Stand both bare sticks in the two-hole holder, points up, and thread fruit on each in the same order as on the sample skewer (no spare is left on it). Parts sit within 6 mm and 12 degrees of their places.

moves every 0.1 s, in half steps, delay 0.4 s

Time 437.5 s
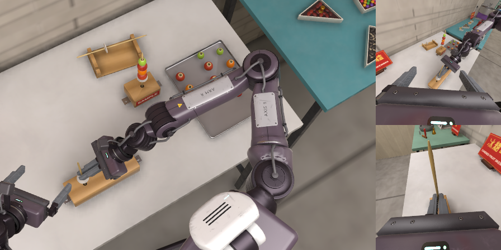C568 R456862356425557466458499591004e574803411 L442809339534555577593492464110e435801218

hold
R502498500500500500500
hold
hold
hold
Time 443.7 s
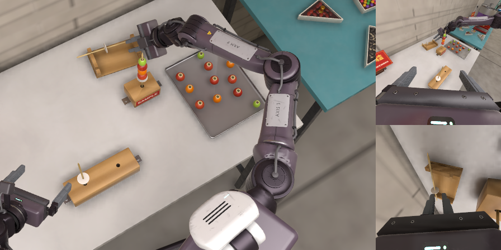C568 R482877470433573517535551421018e584802411 L442809339534555576593492464110e435801218

hold
R491512505
R482526515
R474532518502500502500
R472534516
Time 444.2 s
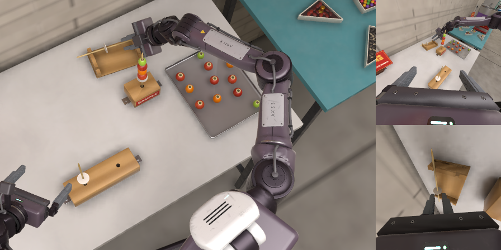C568 R480877471433572518535551421018e582803411 L443809339534555577593492464110e435801218

R471530510
R475526506
R480520503
R484516502
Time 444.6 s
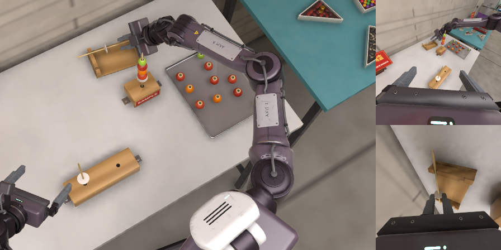C568 R475885475433572518534552422018e573807411 L442809339534555576593492464110e435801218

R492508501
hold
hold
R502496498500500500482
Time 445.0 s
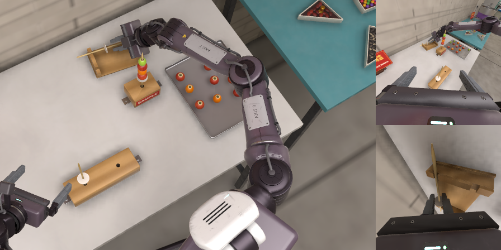C568 R470890477433572518534552422018e564811410 L442809339534555576593492464110e435801218

hold
hold
hold
hold
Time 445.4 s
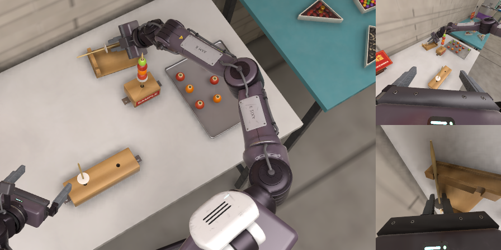C568 R469890477433572518534552422018e564811410 L443809339534555577593492464110e435801218

hold
hold
hold
hold
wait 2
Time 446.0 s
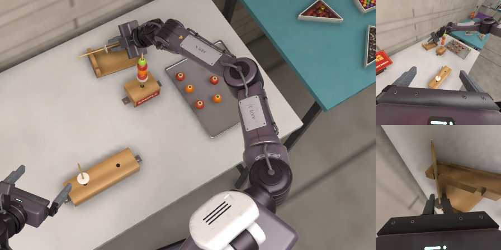C568 R469890477433572518534552422016e564811410 L442809339534555576593492464110e435801218

hold
R501480496
R501460496
R504444497
R507436495
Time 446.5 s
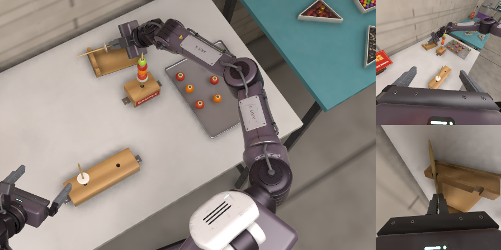C568 R469890477433572518534552422004e564811410 L442809339534555576593492464110e435801218

R514428486e529460504
R521426479
R523434477502498500500
R521444477504494501500
